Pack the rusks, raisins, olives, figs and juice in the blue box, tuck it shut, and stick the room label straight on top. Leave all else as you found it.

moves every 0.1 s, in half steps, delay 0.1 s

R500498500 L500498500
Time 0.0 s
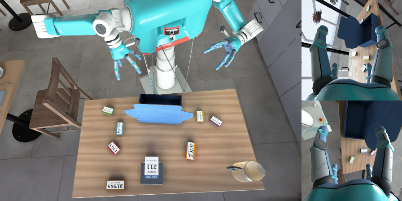C564 R464656366528592472435496424126t500427623i572500623m500572623r428500623e380617398 L565662379419523446454532583126t500573623i573500623m500427623r427500623e629701455

R499492503 L500492500e511486504
R499478503e499484498 L499476503e525460511
R499460503e499470498 L499460503e531436515
R498448501e499460498 L499450503e528428514
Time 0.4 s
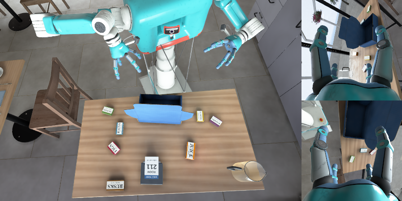C564 R464652366528592472435496424126t500427623i572500623m500572623r428500623e380616398 L565659379419523446454533583126t500573623i573500623m500427623r427500623e632697456

R498448501e500456500 L501450502e525430511
R500456500e500458500 L500456500e520436511
R500468500e500462500 L500468500e513446514
Re499480498 Le510464513
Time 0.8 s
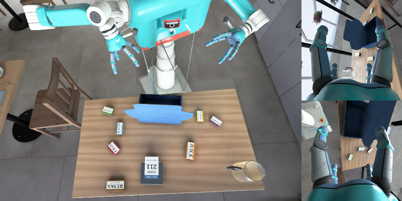C564 R464642366528592472435496424126t500427623i572500623m500572623r428500623e380607398 L565649379419523446454533583126t500573623i573500623m500427623r427500623e637682458

hold
hold
hold
hold
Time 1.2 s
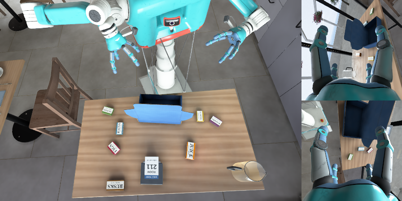C564 R464642366528592472435496424126t500427623i572500623m500572623r428500623e380604398 L565649379419523446454532583126t500573623i573500623m500427623r427500623e639677460

hold
L498494501501500502500
L496490502502500505500
L493484503506500513500e502498499
L489478505511500519500e504496498
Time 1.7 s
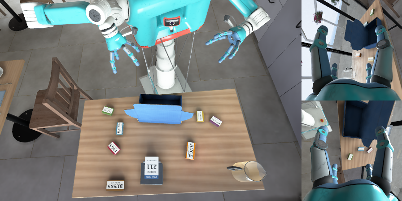C564 R464642366528592472435496424126t500427623i572500623m500572623r428500623e380604398 L565648379418522447454531583126t500573623i573500623m500427623r427500623e638678459

L485472506516502526500e503496497
L482464508519504533500e499496494
L482456508522504539500e499496494
L482448508528504544500e500496491
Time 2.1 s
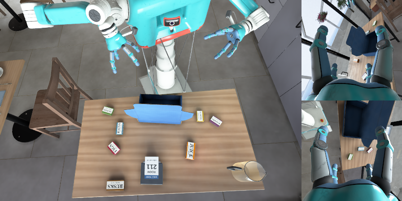C564 R464642366528592472435496424126t500427623i572500623m500572623r428500623e380604398 L562642380414512450451512586126t500573623i573500623m500427623r427500623e639677459

L484444509533506551500e500494491
L486438508539510557500e500494491
L488434508545512561500e501494488
L493432505551514565500e501494487
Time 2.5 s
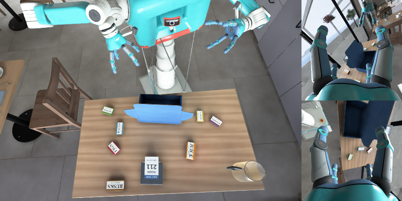C564 R464642366528592472435496424126t500427623i572500623m500572623r428500623e380604398 L558630382411491455459473587126t500573623i573500623m500427623r427500623e639675457

L500430500557518569500e501494487
L507430497560522572500e498492486
L513434490566524576500e499492487
L519438483570528578500e500492485
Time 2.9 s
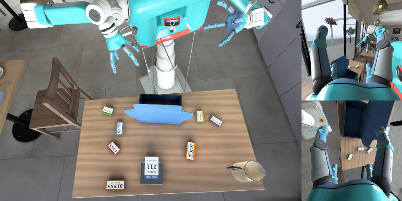C564 R464642366528592472435496424126t500427623i572500623m500572623r428500623e380604398 L558614382416465458496426568126t500573623i573500623m500427623r427500623e640673454

L523446477572530579500e502490484
L528456470576532582500
L531466462579536585500
L533478455580536587500
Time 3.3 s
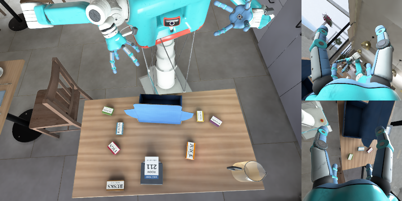C564 R464642366528592472435496424126t500427623i572500623m500572623r428500623e380604398 L564602377433446450555418515126t500573623i573500623m500427623r427500623e640671450

L532492449581534589500e501486482
L529506448582532591500e501484482
L526518449582530591500e501484482
L519532450582526591500e498486481
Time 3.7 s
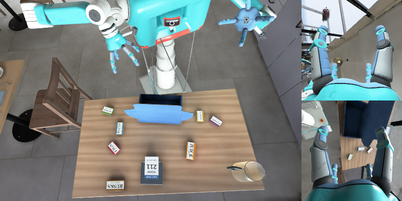C564 R464642366528592472435496424126t500427623i572500623m500572623r428500623e380604398 L571600365454445430588478459126t500573623i573500623m500427623r427500623e640668446

L514546452581522589500e497486479
L508558459580516587500e498486481
L502568471579510583500e498484481
L496576482579504579500e498484481
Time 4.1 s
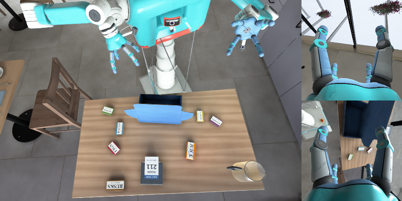C564 R464642366528592472435496424126t500427623i572500623m500572623r428500623e380604398 L574611354468470410566562457126t500573623i573500623m500427623r427500623e639665442

L492582492576498573500e498484481
L490580502573494566500e499484483
L488580512572488560500e499484483
L488576523569484552500e497484484
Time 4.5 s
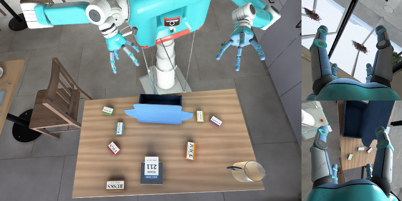C564 R464642366528592472435496424126t500427623i572500623m500572623r428500623e380604398 L573629351473510404519598505126t500573623i573500623m500427623r427500623e639662438

L490572531563480544500e499486487
L492566536560478537500e498486486
L494558540556478532500e499488487
L496550541551478526500e500488489
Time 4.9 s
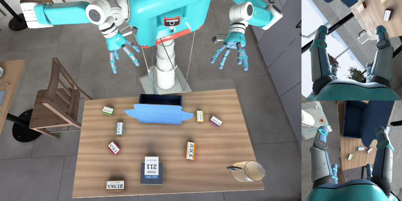C564 R464642366528592472435496424126t500427623i572500623m500572623r428500623e380604398 L571647357476546415482584551126t500573623i573500623m500427623r427500623e638658435

L499544542546478519500e498488490
L501536541539478513500e499490492
L501528537533480510500e496492491
L501522532527484508500e497494493
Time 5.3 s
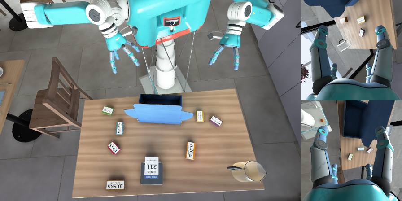C564 R464642366528592472435496424126t500427623i572500623m500572623r428500623e380604398 L571658367479570431460558571126t500573623i573500623m500427623r427500623e638656433

L501516528522486505500e498494495
L503512523519488503500
L501506517512492501500
L500502509506496499500
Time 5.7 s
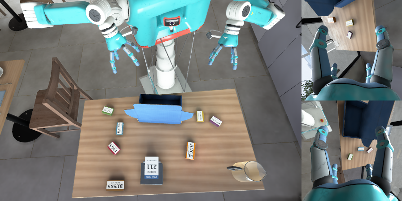C564 R464642366528592472435496424126t500427623i572500623m500572623r428500623e380604398 L571663373483580443450543575126t500573623i573500623m500427623r427500623e638655432

L500500504
hold
hold
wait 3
L501494502
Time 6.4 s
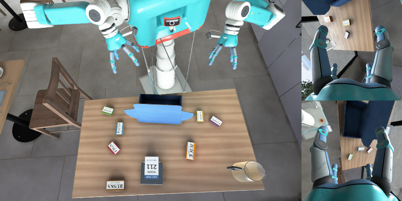C564 R464642366528592472435496424126t500427623i572500623m500572623r428500623e380604398 L571664374484582445449541576126t500573623i573500623m500427623r427500623e637655431

hold
L498496501
hold
hold
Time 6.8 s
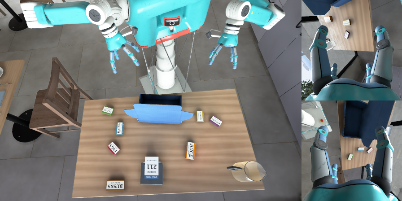C564 R464642366528592472435496424126t500427623i572500623m500572623r428500623e380604398 L571663374484582445449541576126t500573623i573500623m500427623r427500623e637655431

hold
R502498504501502497500
R507500506506504493500
R513502510512508488500
R520502515520512480500
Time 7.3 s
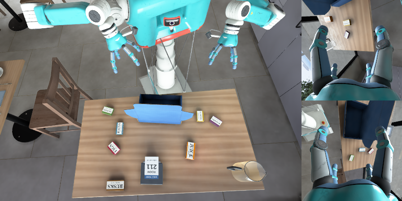C564 R465642366530592474434501425126t500427623i572500623m500572623r428500623e379605398 L571663374484582445449541576126t500573623i573500623m500427623r427500623e637655431

R528502523527514473500e493532490
R535502528534518468500e492538488
R542496531542524462500e494540487
R549490535551528458500e494544487
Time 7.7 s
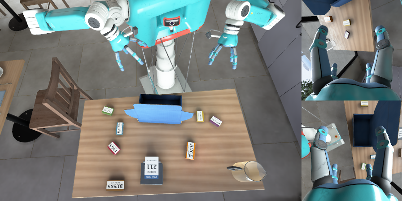C564 R472643371548587489429531437126t500427623i572500623m500572623r428500623e378610396 L571663374484582445449541576126t500573623i573500623m500427623r427500623e637655431

R554482537563528455500e499548483
R556470537574530454500e500554480
R558458533584532454500e501562478
R557446529593532454500e505564478
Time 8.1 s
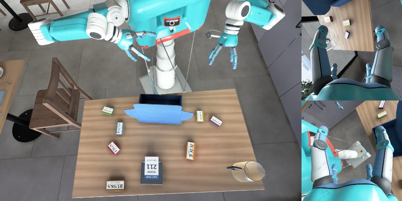C564 R485637380575565514438576481126t500427623i572500623m500572623r428500623e378619393 L571663374484582445449541576126t500573623i573500623m500427623r427500623e637655431

R554436522606530457500e511566475
R549428511616526461500e517574470
R544424496627520466500e523576468
R540424478637514470500e531574467
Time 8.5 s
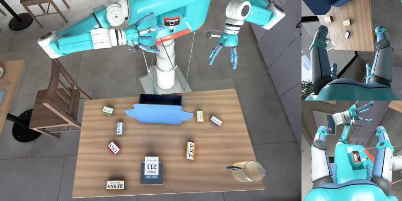C564 R497623383594517531467574559126t500427623i572500623m500572623r428500623e380633387 L571663374484582445449541576126t500573623i573500623m500427623r427500623e637654431

R539428459646508474500e539570465
R538440444650500479500
R542460427650496484500
R546480416644496489500
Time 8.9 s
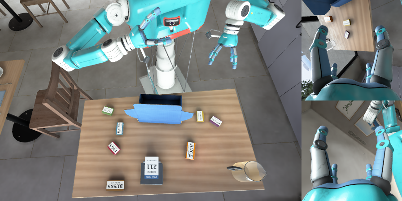C564 R505608373593469518476484596126t500427623i572500623m500572623r428500623e388649379 L571663374484582445449541576126t500573623i573500623m500427623r427500623e637655431

R549502417633498494500
R548520422622502498500
R549536428609506504500
R546548436599508511500e546510471
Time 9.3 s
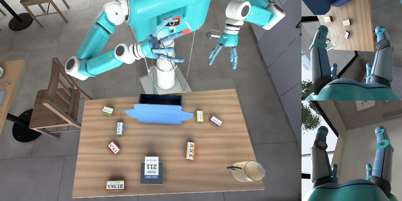C564 R516610354591464482473413540126t500427623i572500623m500572623r428500623e400658371 L571663374484582445449541576126t500573623i573500623m500427623r427500623e637655431

R540558447588512516500e540498471
R533564461581514519500
R528570474575514521500
R524574485568514525500
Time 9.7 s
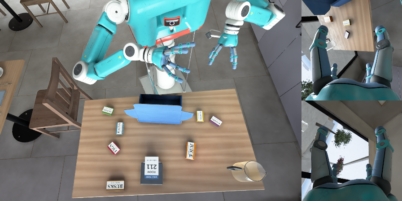C564 R525624343591494460484403479126t500427623i572500623m500572623r428500623e410660365 L571663374484582445449541576126t500573623i573500623m500427623r427500623e637655431

R518574496563516529500
R510572509557514529500
R503568516551514530500e536494482
R496564521545514533500e538494483
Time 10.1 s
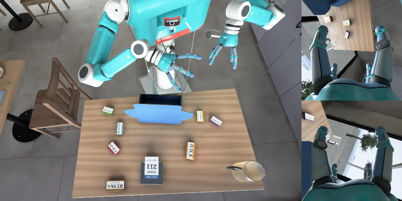C564 R528642343584532456498421439126t500427623i572500623m500572623r428500623e418658360 L571663374484582445449541576126t500573623i573500623m500427623r427500623e637655431

R492556526539512533500e535492485
R488550527533512531500e531490486
R485542526528512529500e529492487
R483536525523510527500e524492489
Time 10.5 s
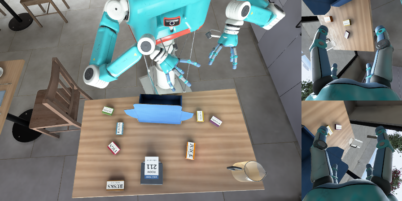C564 R526655348569562462507442419126t500427623i572500623m500572623r428500623e426657357 L571663374484582445449541576126t500573623i573500623m500427623r427500623e637655431

R482528523519508524500e523492492
R483520521516506521500e521492493
R486516517511506519500e519494494
R489512514508504514500
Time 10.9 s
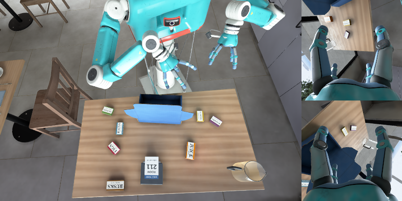C564 R522662353555577468511456411126t500427623i572500623m500572623r428500623e430655355 L571663374484582445449541576126t500573623i573500623m500427623r427500623e637655431

R491506510507502510500
R492502506502502505500
hold
hold
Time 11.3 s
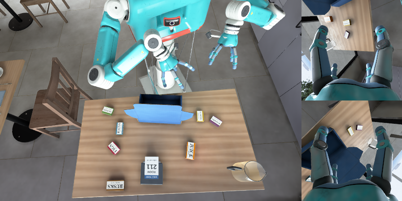C564 R520663354549582470512459409126t500427623i572500623m500572623r428500623e432654354 L571663374484582445449541576126t500573623i573500623m500427623r427500623e637655431

R501496502500500500500
hold
R501494502 L502498504
R499476503 L517502510501502502500
R499450503 L537508519
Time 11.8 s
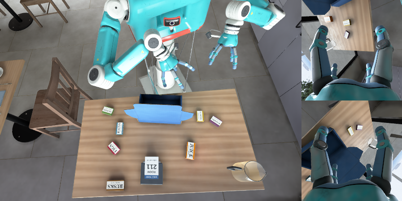C564 R520663354549582470512459409126t500427623i572500623m500572623r428500623e433654354 L571663374484582445449541576126t500573623i573500623m500427623r427500623e637655431

R501420502e515438480 L561516530503504501500
R501400502e512408477 L579524535503506503500
R501402502e503398483 L586530536502508504500
R499416503e500416491 L587534538501510502500
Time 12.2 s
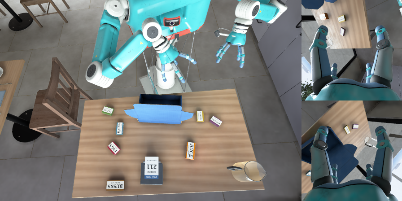C564 R520648354549582470512459409126t500427623i572500623m500572623r428500623e435641350 L584667379481583447450539578126t500573623i573500623m500427623r427500623e646656446

R498438501e503444497 L586536536500510500500
R500458500e508470499 L580536532497508499500
R500478500 L569534528497506499500
L559528524497504499500
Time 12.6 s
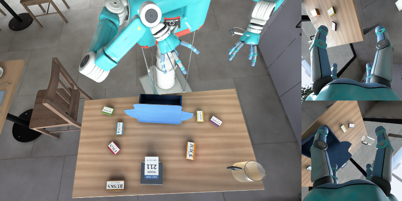C564 R520634354549582470511459409126t500427623i572500623m500572623r428500623e436628349 L603675386477582448456539581126t500573623i573500623m500427623r427500623e652656472

L540518517
L527512512
L514506507
hold
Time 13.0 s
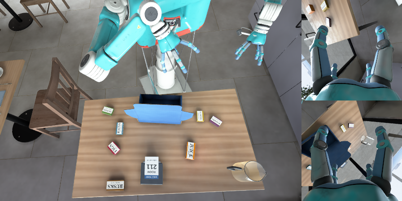C564 R520633354549582470512459409126t500427623i572500623m500572623r428500623e436628349 L613680390477582447457540581126t500573623i573500623m500427623r427500623e653655483

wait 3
R499496503
R499494503
hold
hold
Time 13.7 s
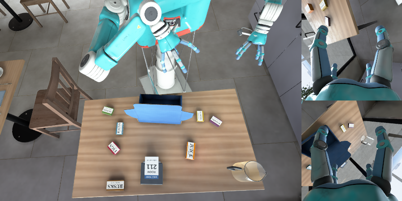C564 R520633354549582470512459409126t500427623i572500623m500572623r428500623e436627349 L613681390477582447457540581126t500573623i573500623m500427623r427500623e653654484

R499498503
hold
B500500497
B500500488
B500500473
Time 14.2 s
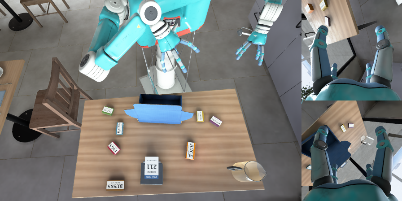C564 R520633355549582469511459409126t500427623i572500623m500572623r428500623e436627349 L613681390477582447457540581126t500573623i573500623m500427623r427500623e653654484

L498496501499502498500 B500499458
R496496502 B500498447
B500497438
L499498498 B500496430
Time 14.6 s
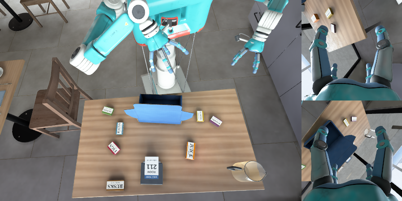C564 R507633355544582463500459409126t500427623i572500623m500572623r428500623e425627358 L604681377470582451469541586126t500573623i573500623m500427623r427500623e655654468

R498498501 B500493427
B500491428
B500489432
L500498500 B500487440
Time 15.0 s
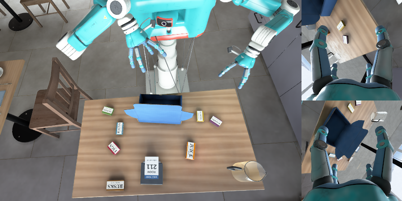C564 R485633357536582455480459411126t500427623i572500623m500572623r428500623e407627378 L585681358460582458489541591126t500573623i573500623m500427623r427500623e655655437

B500485450
B499483462
R502498499 L501498502 B499481473
B500480483
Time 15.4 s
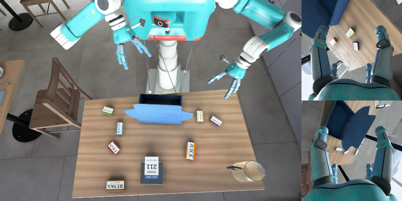C564 R473633361529582450468459414126t500427623i572500623m500572623r428500623e397627394 L572681349455582464501541591126t500573623i573500623m500427623r427500623e651655415

B507479494
B519479502
L498500496 B534480521
R502502490 B547482533
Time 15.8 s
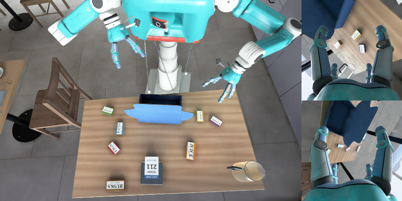C564 R467633359526581448463459416126t500427623i572500623m500572623r428500623e393627398 L565680342453582466506541591126t500573623i573500623m500427623r427500623e648654403

L504500498 B555483539
B559485541
L502496504500498500500 B560487542
B556488541
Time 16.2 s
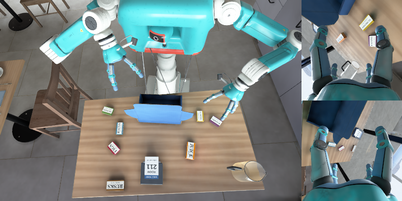C564 R466633335528582450466459415126t500427623i572500623m500572623r428500623e390627375 L565681321454582465503541591126t500573623i573500623m500427623r427500623e645654386

L501498502 B547489539
B534490535
R501494508 B519491531
B507491530
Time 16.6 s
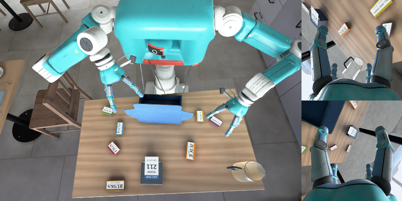C564 R467633317530582451469460414126t500427623i572500623m500572623r428500623e390627352 L566681306456582463499540592126t500573623i573500623m500427623r427500623e644654372

B501492524
B499494523
B497494530
B496495538
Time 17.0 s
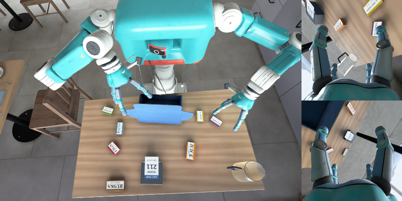C564 R475633314534582453477459412126t500427623i572500623m500572623r428500623e394627342 L575681312459582459491541591126t500573623i573500623m500427623r427500623e646654383

B494497544
R500498500 B493498553
R503498501 L501498502 B492499561
B492501568
